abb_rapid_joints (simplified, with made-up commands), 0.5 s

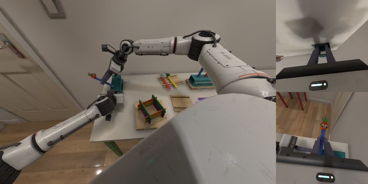R joints 90 45 -97 86 -73 45 -25, 606 -119 111, 33 56 -76, 86 -51 0, 17. L joints 63 3 -91 86 14 -58 70, 555 -162 19, 69 -41 -59, 51 86 0, 26. Torso joints 279. Base. Head -35 48. Camera 133 -45 487, 55 -39 -74, -58 -82 0
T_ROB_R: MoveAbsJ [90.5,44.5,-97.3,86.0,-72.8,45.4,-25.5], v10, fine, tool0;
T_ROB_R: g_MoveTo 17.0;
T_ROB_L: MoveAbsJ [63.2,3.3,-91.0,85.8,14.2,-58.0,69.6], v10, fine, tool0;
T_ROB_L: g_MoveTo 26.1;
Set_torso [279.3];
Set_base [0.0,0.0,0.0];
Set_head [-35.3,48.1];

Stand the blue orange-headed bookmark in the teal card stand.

T_ROB_R: MoveAbsJ [89.3,45.3,-97.4,86.2,-73.0,44.5,-26.5], v30, fine, tool0;
T_ROB_R: g_MoveTo 0.0;
T_ROB_L: MoveAbsJ [62.9,3.1,-91.4,84.7,15.5,-57.8,69.1], v20, fine, tool0;
Set_base [-0.1,0.0,0.0];
